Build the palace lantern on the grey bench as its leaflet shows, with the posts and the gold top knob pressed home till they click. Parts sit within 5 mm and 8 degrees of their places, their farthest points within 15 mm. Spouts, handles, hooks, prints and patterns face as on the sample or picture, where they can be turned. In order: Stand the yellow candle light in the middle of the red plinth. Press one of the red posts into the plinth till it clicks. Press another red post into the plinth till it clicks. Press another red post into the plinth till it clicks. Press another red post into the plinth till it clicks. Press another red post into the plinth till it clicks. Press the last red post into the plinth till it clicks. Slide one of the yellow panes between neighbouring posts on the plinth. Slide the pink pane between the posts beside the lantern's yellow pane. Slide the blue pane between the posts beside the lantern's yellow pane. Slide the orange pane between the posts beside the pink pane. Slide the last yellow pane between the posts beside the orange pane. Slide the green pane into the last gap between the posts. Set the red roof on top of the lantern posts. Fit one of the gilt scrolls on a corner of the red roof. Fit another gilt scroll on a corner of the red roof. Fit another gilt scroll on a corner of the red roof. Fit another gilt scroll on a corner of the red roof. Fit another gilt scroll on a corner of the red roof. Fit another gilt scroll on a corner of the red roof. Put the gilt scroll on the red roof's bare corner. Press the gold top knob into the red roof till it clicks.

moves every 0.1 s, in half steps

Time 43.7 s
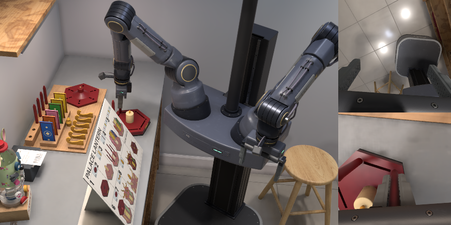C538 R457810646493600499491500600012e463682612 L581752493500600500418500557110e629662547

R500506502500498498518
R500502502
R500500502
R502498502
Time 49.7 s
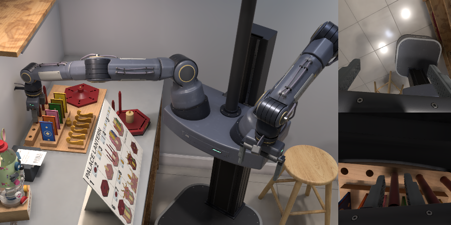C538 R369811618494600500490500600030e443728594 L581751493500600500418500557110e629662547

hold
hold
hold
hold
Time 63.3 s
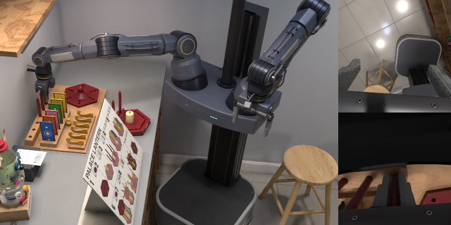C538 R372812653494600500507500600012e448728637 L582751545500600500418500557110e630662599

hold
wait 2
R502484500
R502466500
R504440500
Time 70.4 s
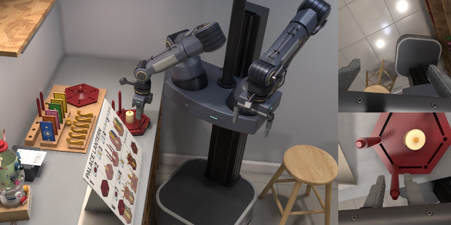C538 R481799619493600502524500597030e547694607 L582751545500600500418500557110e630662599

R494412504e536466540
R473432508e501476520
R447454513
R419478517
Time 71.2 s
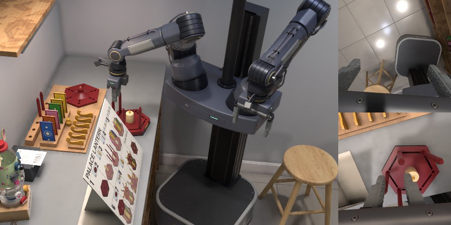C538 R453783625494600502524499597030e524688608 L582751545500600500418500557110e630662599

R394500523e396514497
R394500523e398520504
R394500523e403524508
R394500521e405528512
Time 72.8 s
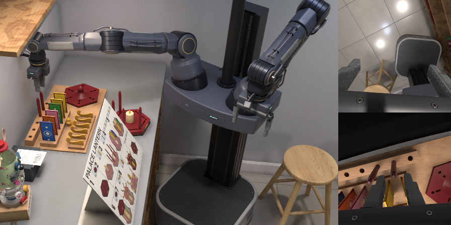C538 R371787642494600502525499597030e452719632 L582751545500600500418500557110e630662599

R502500498
hold
hold
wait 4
R504498500
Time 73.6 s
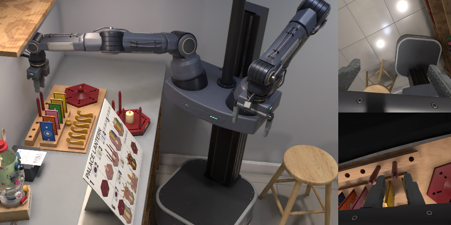C538 R371788642493600502525499597030e452720632 L582751545500600500418500557110e630662599

hold
hold
hold
R502508500
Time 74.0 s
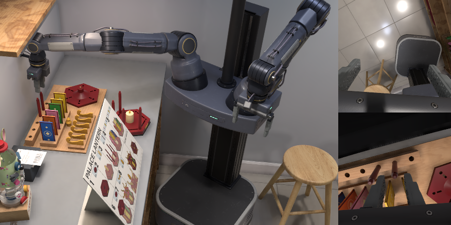C538 R371788641493600502525500597030e453719632 L582751545500600500418500557110e630662599

R500524502
R500548502
R502568502
R502578502
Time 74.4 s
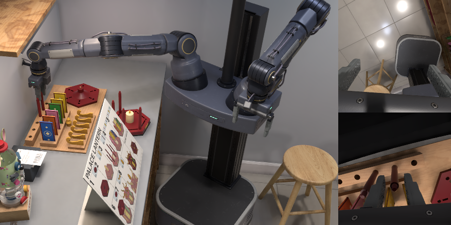C538 R371800642494600502525499597030e451724632 L582751545500600500418500557110e630662599

R502574500498500500500
R502554500
R502532502500500500470e498528498
R502514500
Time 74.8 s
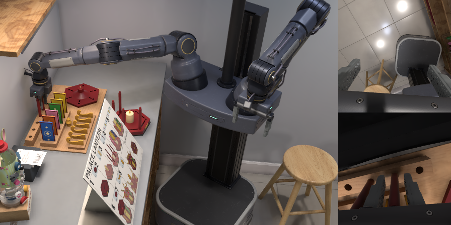C538 R371811642494600502525500597030e450731632 L582751545500600500418500557110e630662599

hold
R502498500
hold
hold
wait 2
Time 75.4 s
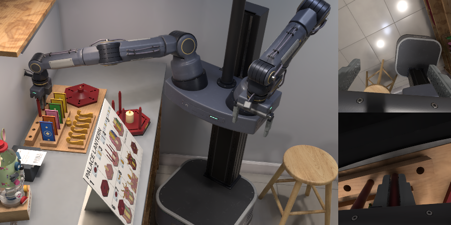C538 R371812641494600502525500597012e450732632 L582751545500600500418500557110e630662599

R502484502
R502468502
R502446500
R506432502
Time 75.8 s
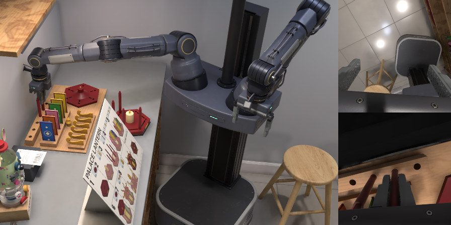C538 R371803641494600502525500597012e450728632 L582751545500600500418500557110e630662599

R519438517
R536452536
R555472556e529448480
R574488569e533448478
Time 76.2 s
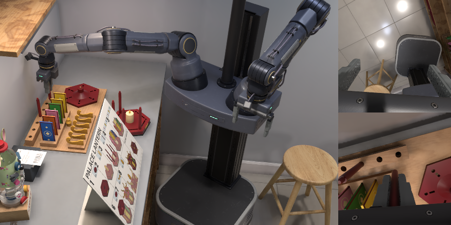C538 R380795651493600501525500597012e455717629 L582751545500600500418500557110e630662599

R584498569e537448480
R590500566e533450488
R594504560e535452490
R599504552e535452492
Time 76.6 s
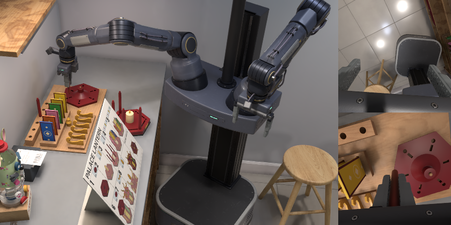C538 R400796664493600501524500597012e463705626 L582751545500600500418500557110e630662599

R604504543e536454494
R608504535e540452495
R609506523e542454495
R608504509e547456493
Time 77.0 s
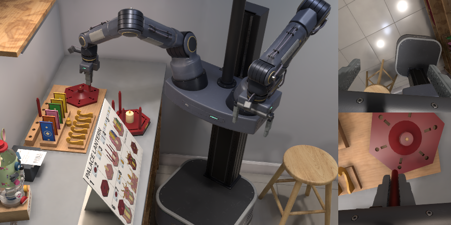C538 R423797670493600502524500597012e471694625 L582751545500600500418500557110e630662599

R610504497e553458489
R611504487e557460490
R608506477e563462488
R604506468e567468486
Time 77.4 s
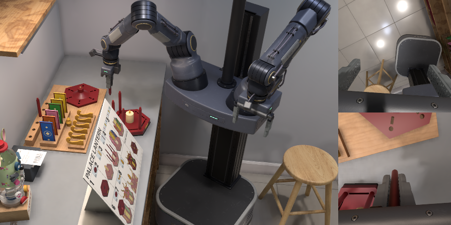C538 R447798666493600502524500597012e484685624 L582751545500600500418500557110e630662599

R603504458e573472481
R595504452e577478479
R591508448e581484479
R585512447e579490479
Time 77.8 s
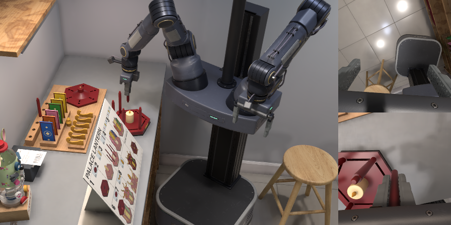C538 R465800657494600502525500597012e502680619 L582751545500600500418500557110e630662599

R563520458e547500481
R540526470
R519524487
R506516498
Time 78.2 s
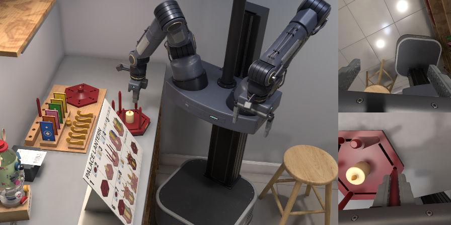C538 R475805650494600502524500597012e507681616 L582751545500600500418500557110e630662599

R502508502
hold
hold
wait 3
R498500502
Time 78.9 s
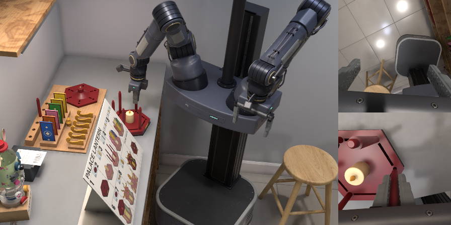C538 R475806650494600502525500597012e506682616 L582751545500600500418500557110e630662599

hold
hold
R500500502
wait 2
R500502502
R500506502
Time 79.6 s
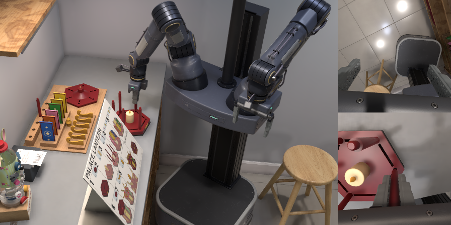C538 R475806650494600502525500597012e505682615 L582751545500600500418500557110e630662599

R500508502
R502512502
R502516502
R500520502
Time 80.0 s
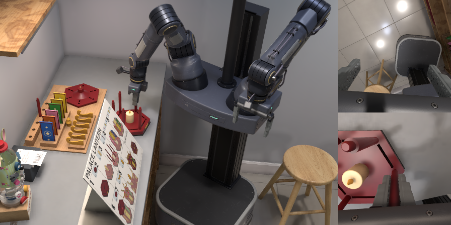C538 R475808650494600502525500597012e503684614 L582751545500600500418500557110e630662599

R500524502
R500526502
R500526502
hold
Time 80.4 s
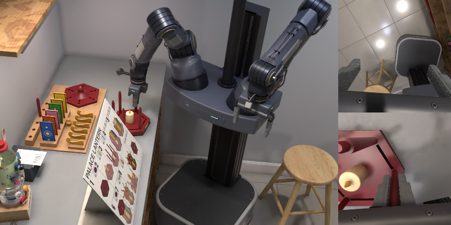C538 R475810650493600501525500597012e501687612 L582751545500600500418500557110e630662599

R500512500
R500506500500500500518
R500502500
R500500500
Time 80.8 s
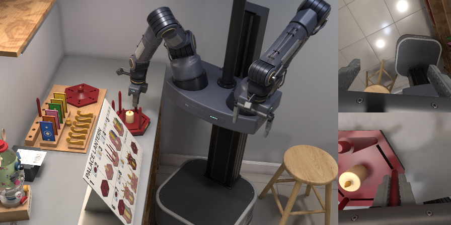C538 R475810650493600502525500597013e501686613 L582752545500600500418500557110e630662599

R500498502
hold
hold
hold
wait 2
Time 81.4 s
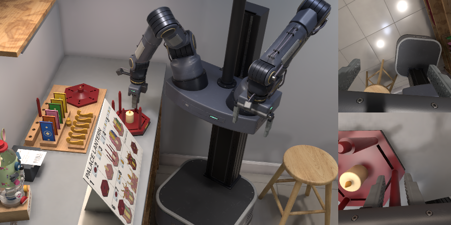C538 R475810650493600502525500597030e501686613 L582751545500600500418500557110e630662599

R500486502
R500466502
R500438500e564444540
R500416500e602450532
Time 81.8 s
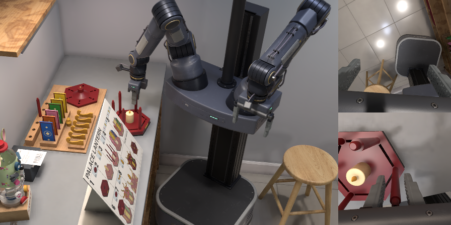C538 R474803649493600501525500597030e508679618 L582751545500600500418500557110e630662599

R502410502e615472517
R494416502
R466436496502498500500
R436458490
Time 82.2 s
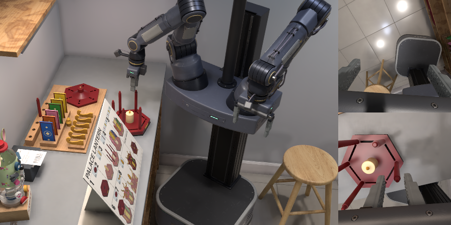C538 R472785649493600502524500597030e527675621 L582751545500600500418500557110e630662599

R409480484500496498500
R393494481500494500500
R391502481500494500500e413524485
R391500481e415530485
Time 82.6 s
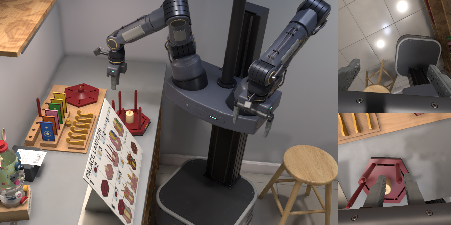C538 R449783645494600502521499598030e511678618 L582751545500600500418500557110e630662599

R391500481498496502500e419532489
R391500481498494502500
R389502481500494500500
R391502481500494500500
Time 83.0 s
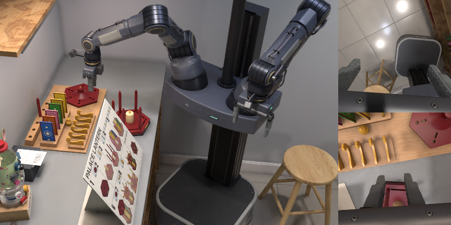C538 R425783640494600502517499599030e493686616 L582751545500600500418500557110e630662599

R391500479498494502500e424548503
R393500479498494502500e428552505
R391500479500494502500e423556513
R391500481500494502500e423560521
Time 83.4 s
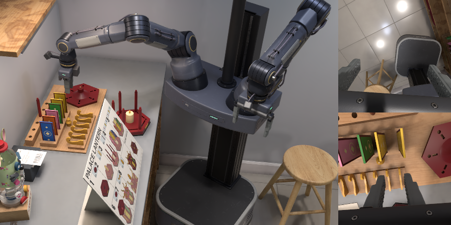C538 R401783636494600502513499599030e476698618 L582751545500600500418500557110e630662599

R391500479498494502500e420564531
R391502479498496502500e417572541
R403506482498496502500
R419514485498496502500
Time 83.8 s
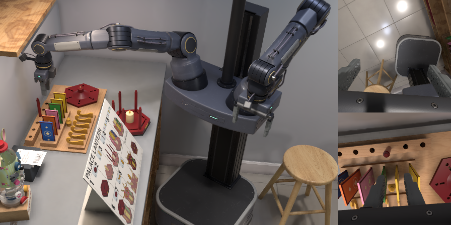C538 R378784632494600501509499600030e458713627 L582751545500600500418500557110e630662599

R449516489
R478516495500498500500
R494508496
hold
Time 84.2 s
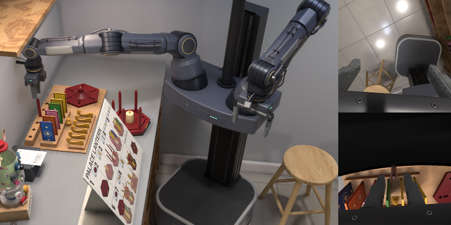C538 R370788630494600501508499600030e451721633 L582751545500600500418500557110e630662599

R502498500498500502500
hold
hold
hold
hold
